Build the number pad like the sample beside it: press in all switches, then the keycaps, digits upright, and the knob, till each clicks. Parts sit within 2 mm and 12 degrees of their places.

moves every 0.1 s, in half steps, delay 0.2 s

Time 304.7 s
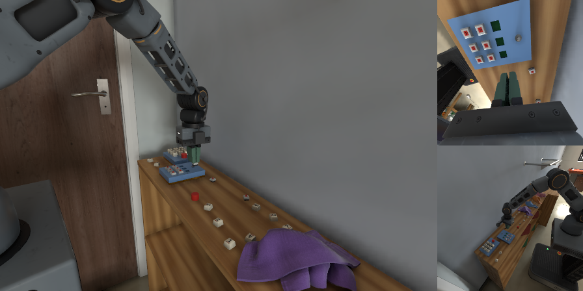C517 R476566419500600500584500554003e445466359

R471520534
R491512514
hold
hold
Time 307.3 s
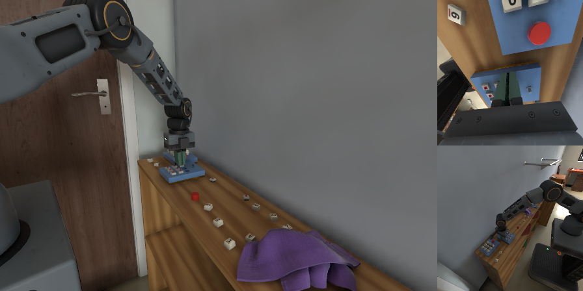C517 R464576435500600500584500555003e440477369

R500492500
R504482499500502500500
R516476493500518500500
R533480483500538500500
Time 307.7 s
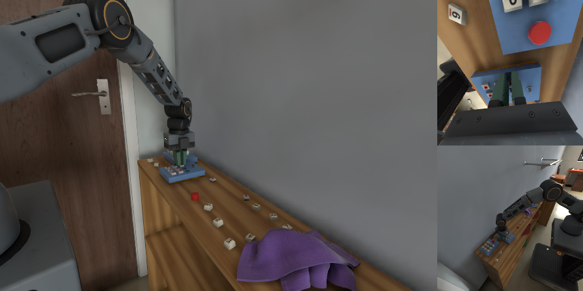C517 R464575435500600500584500555009e440476369

R551486473500562500500
R568490464500582500500
R575496460500592502500
R577502460500594502500
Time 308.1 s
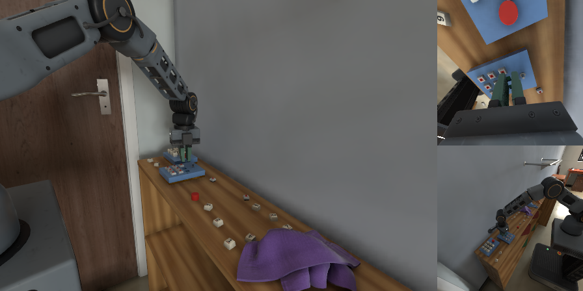C517 R471571431500600500596499529009e443473366

R577510462500592500500
R570514463500586500500
R551518473500564500500
R530518484500538498500
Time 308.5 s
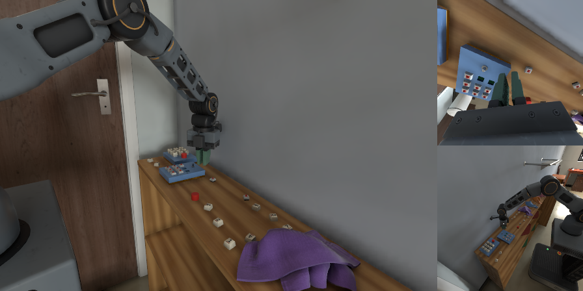C517 R488571423500600500592500460009e451474362

R512512493499516498500
hold
R502500500500500500500
hold
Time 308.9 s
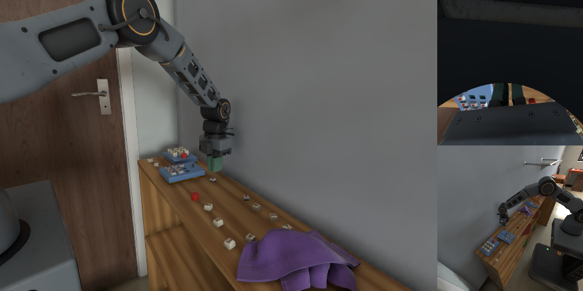C517 R495575419500600500573500432009e455476361

R500502500
R498516500
R500530500500502500500
R500530500
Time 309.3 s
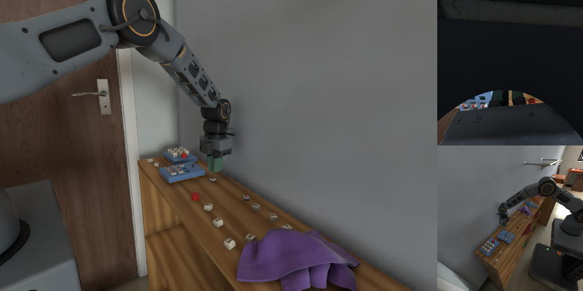C517 R496575419500600500573500432009e456477361

R500520500
R500510500
R500506500
R500504500
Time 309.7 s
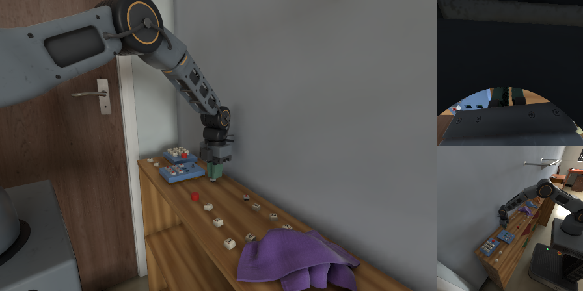C517 R495580419500600500573500431009e457480362

R500502500500500500491
hold
hold
hold
hold
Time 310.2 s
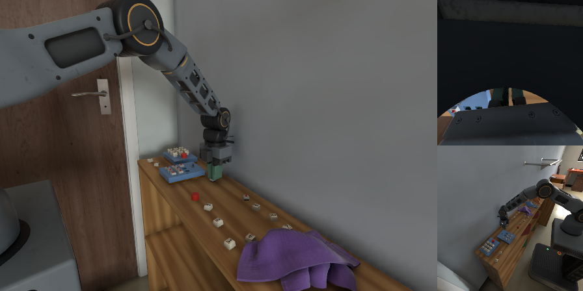C517 R495581419500600500573500431009e457480363

hold
hold
hold
R500488500
R498474501
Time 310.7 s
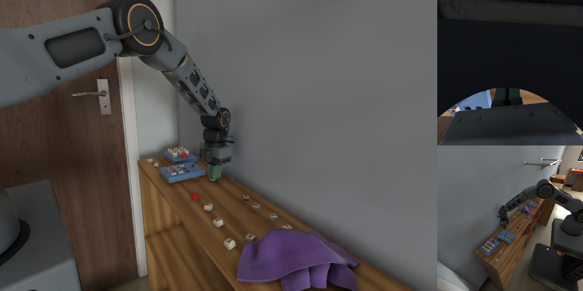C517 R495581419500600500573500431003e457480363

R489462504500502500500
R475458509500506500500
R450456521500514500500
R425460532500520502500
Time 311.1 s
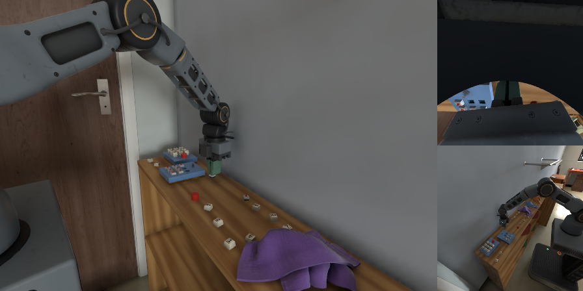C517 R494576419500600500572500431003e455477362

R409476536500524502500
R411494537500524500500
R437512524500516500500
R471520512502508500500
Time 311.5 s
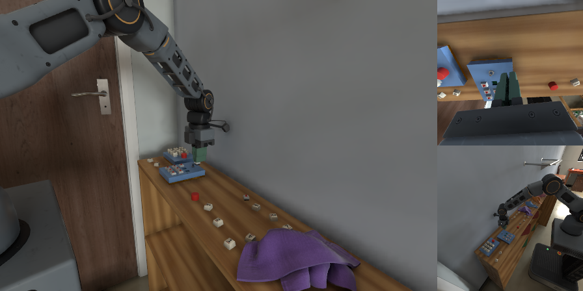C517 R480568425500600500562500421003e447471362

R491516504
hold
hold
hold
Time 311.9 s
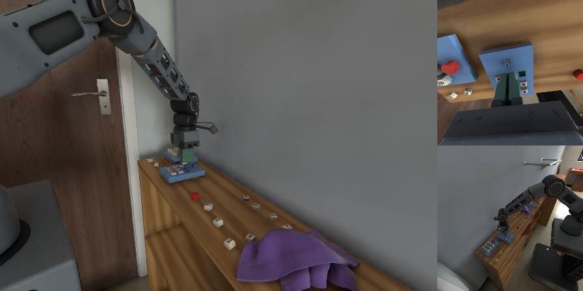C517 R471571429500600500555500416003e443472365

R500500500
R500502500
R500508500
R500514500
R500514502
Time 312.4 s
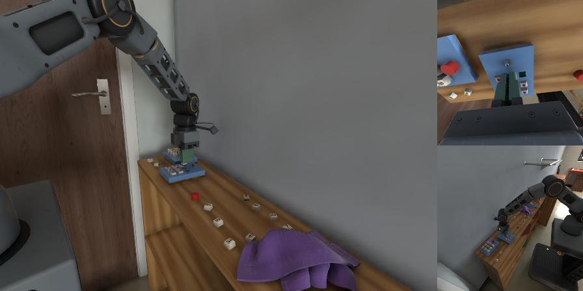C517 R471572429500600500555500416003e443472365

R500510502
R500508500
R502510500
R502514500
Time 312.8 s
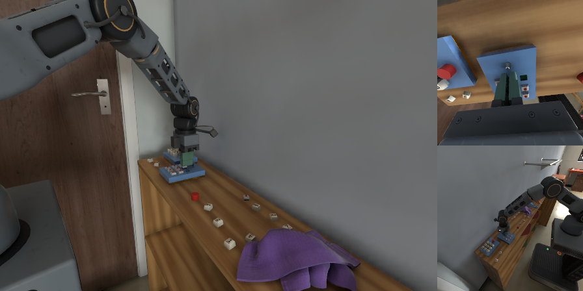C517 R470574429500600500555500416003e443473366

R500516500
R500520500
R500526500
R500528500
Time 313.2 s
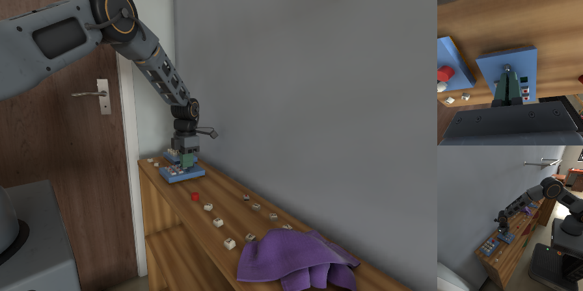C517 R471576429500600501555500416003e444474367

R500528500498500500500
hold
R500526500500500500500
hold
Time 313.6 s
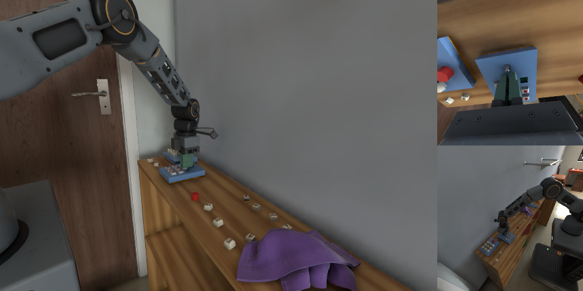C517 R471576429500600500555500417003e444475367

hold
R500514500
R500504500500500500510
R500502500500500500507
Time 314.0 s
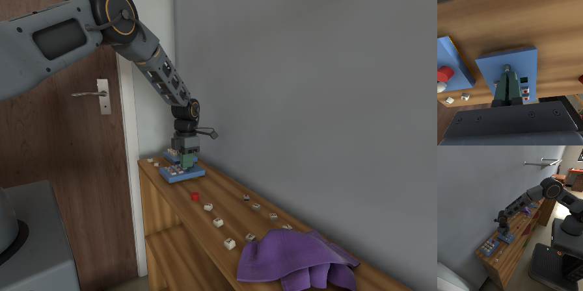C517 R471576429500600500555500417003e444475367

hold
R500500500
hold
R500492498
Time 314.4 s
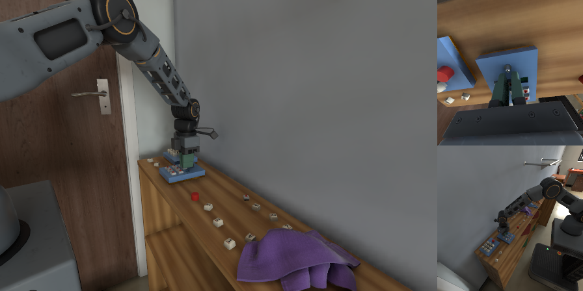C517 R470576429499600500555500417009e444475367

R503482497
R518474486500504498500
R538476470500510500500
R561480449500518500500
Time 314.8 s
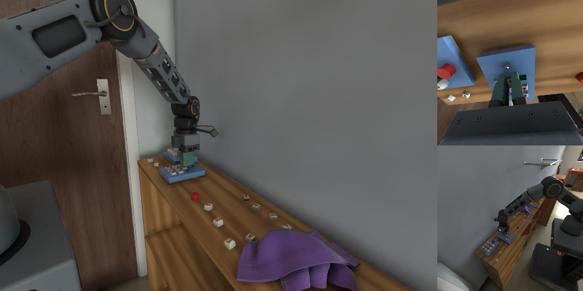C517 R471573428500600500555500416009e443473366

R582486431500522500500
R592490423500524500500
R592496423500524500500
R592500423500524500500
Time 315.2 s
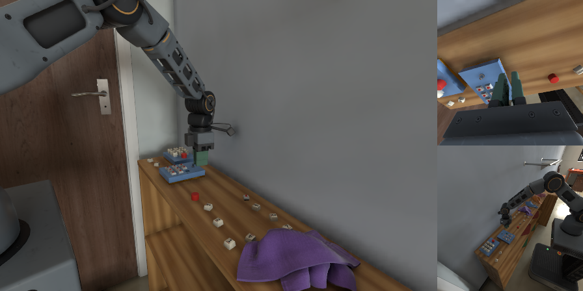C517 R486569416500600500543500410009e449468359

R591502425498524500500
R594508423498526500500
R587512426500524500500
R562514447500516498500
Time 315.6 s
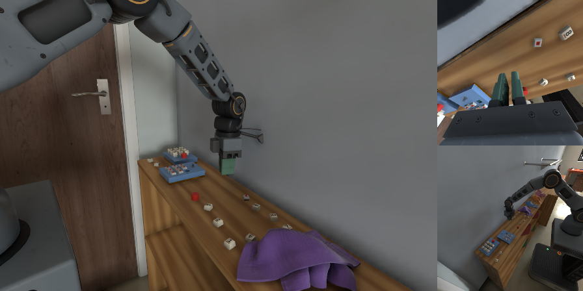C517 R507569399500600500524500403009e459468351

R535516471499510498500
R515510489
R505502497500500500500
hold
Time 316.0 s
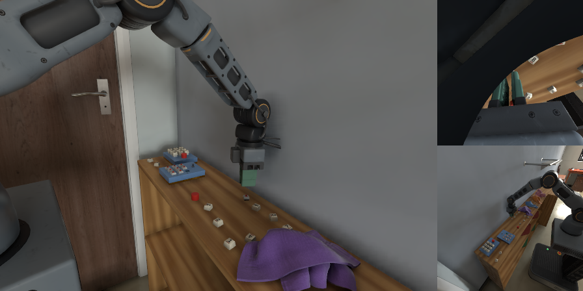C517 R519572389500600500513500401009e466471346

hold
R500510502500502500500
R497520503
R500530502
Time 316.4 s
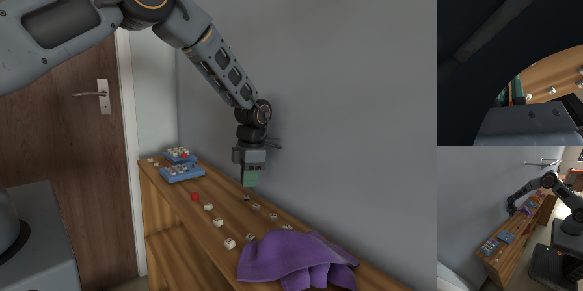C517 R519572389500600500513500401009e467471346

R500534500
R500528500
R500520500
R500512500
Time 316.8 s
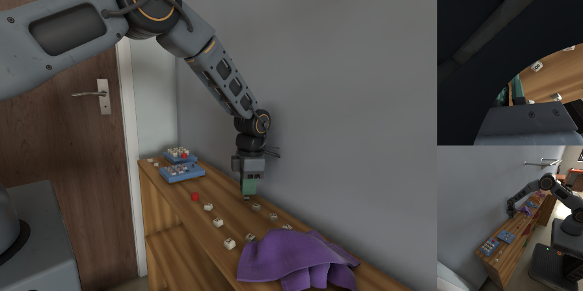C517 R519579389500600500513500401009e468474347

R500506500
R500502500
R500502500500500500491
hold
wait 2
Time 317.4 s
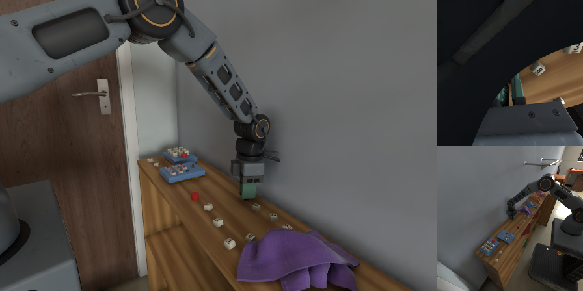C517 R519581389500600500513500401010e469476348

hold
hold
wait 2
R500488500
R498474501
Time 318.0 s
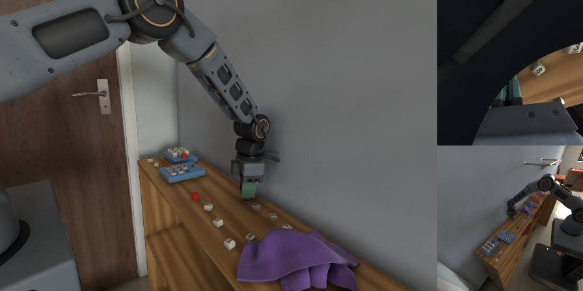C517 R519581389500600500513500401003e469476348

R488464509500498500500
R473462520500492500500
R445464541500484500500
R423468558500478500500
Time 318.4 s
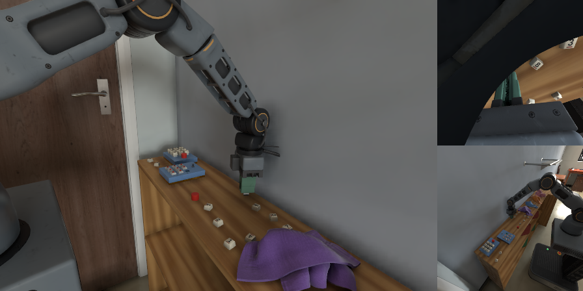C517 R518576390500600500513500401003e467473347

R411478565500476500500
R409486565500474500500
R408492567500474502500
R408498567500474502500
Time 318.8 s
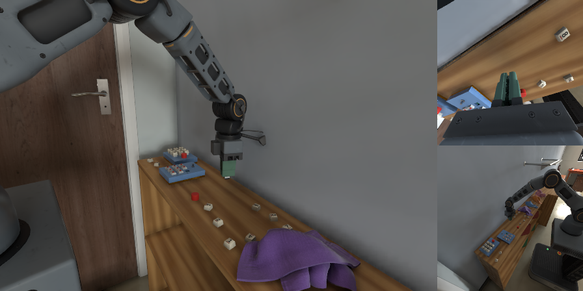C517 R503570401500600500528500404003e458467351

R411504565500474500500
R413508564500476500500
R438512547502482500500
R463514526502488500500
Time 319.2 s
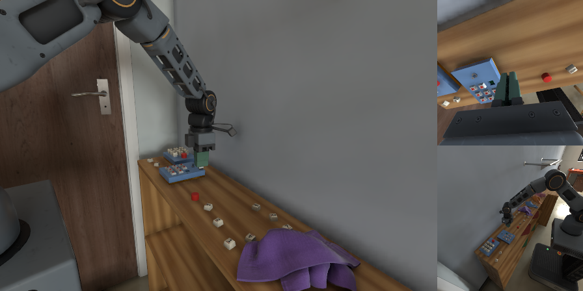C517 R482569416500600500547499412003e448467358

R486508509
hold
hold
hold
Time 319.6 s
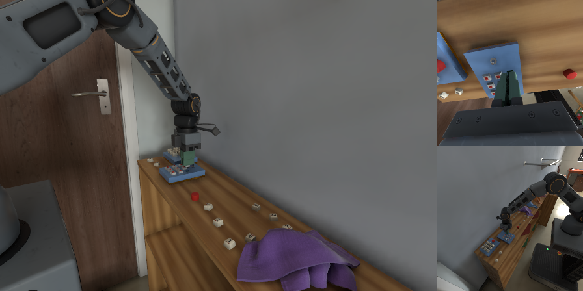C517 R472571423500600500555500417003e444469362

hold
R500508500
R502516500
R502516500
R500512500
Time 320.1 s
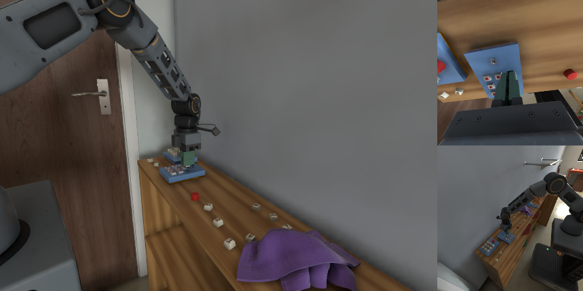C517 R472572423500600500555500416003e444469362

R500508500
R500508500
R500512500
R500516500
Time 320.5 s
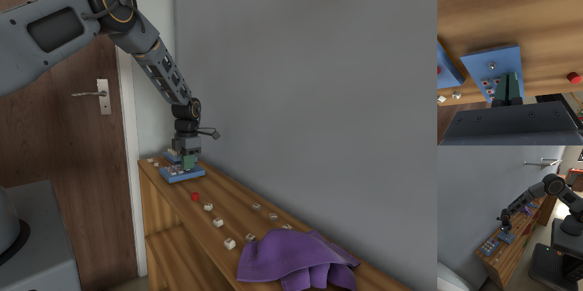C517 R473575423500600500555500416003e444471363

R500522500
R500528500
hold
hold
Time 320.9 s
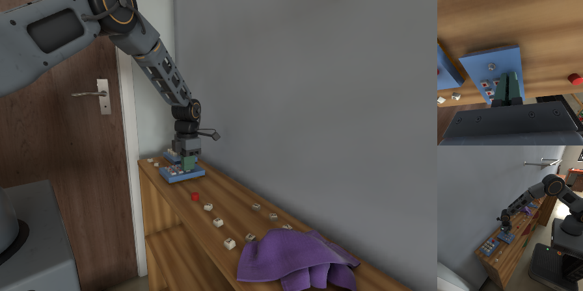C517 R473576423500600500555500416003e445471364

R500514500
R500504500498500501510
R500502500500500502507
hold
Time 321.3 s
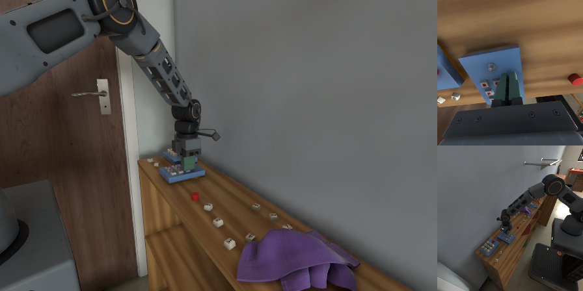C517 R473576423500600500555500417003e445471364

R500500500
hold
hold
hold
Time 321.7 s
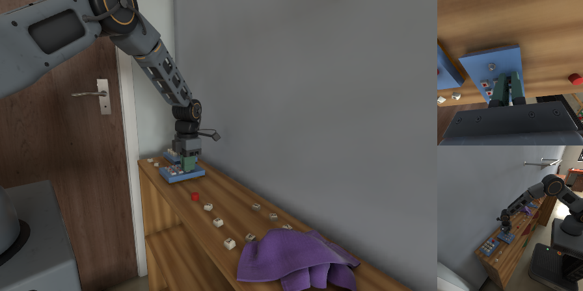C517 R472576423499600500555500417009e445471364

R500492500
R500480498500502500517
R508468485500508500500
R518464467500516500500
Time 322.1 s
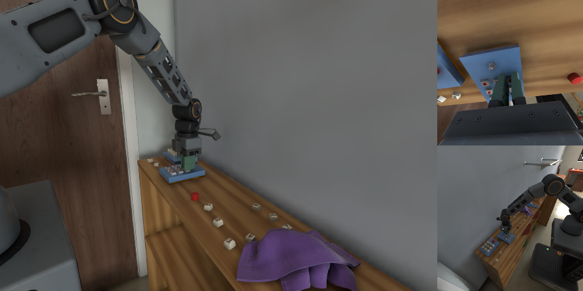C517 R473574423499600500555500416009e445471363

R535464438500528500500
R547468414500542500500
R553476404498548500500
R555484398498550500500
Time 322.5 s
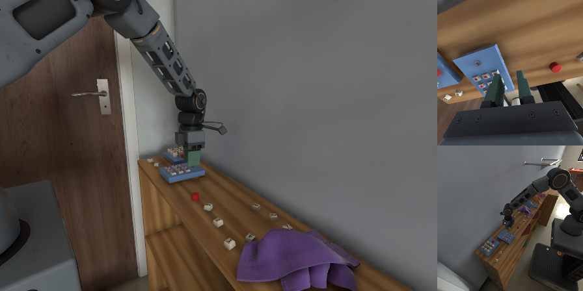C517 R478567413500600500540501408026e445464357

R554490400500548500500
R554492400500548500500
R557496398498550500500
R557500398498550500500
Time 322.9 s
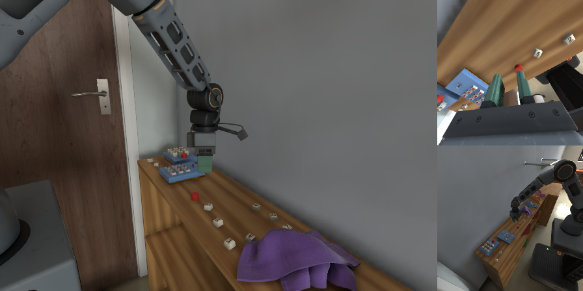C517 R490563390500600501503501400026e449456345

R556502400500548500500
R555504398500548500500
R555510398498550500500
R553514404498548500500
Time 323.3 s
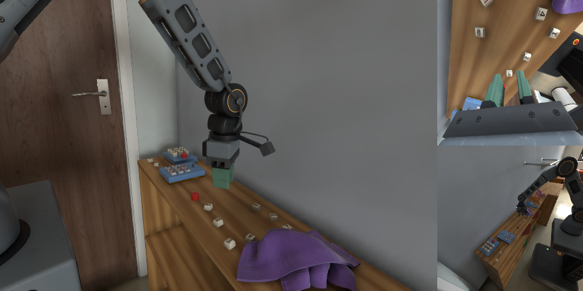C517 R503563368500600501466501406026e454453334

R538518433498532500500
R523518462498518500500
R510512484
R503504497500502500500
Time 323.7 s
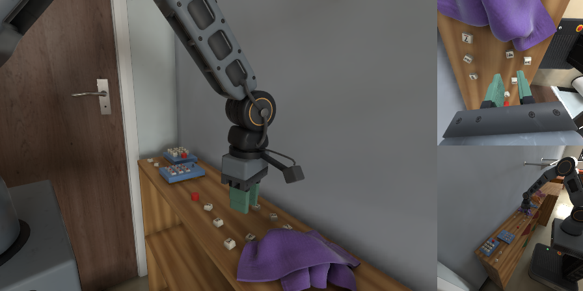C517 R512566350500600500439500420026e460453326

hold
hold
R502510500500498498500
R502522500500496498500
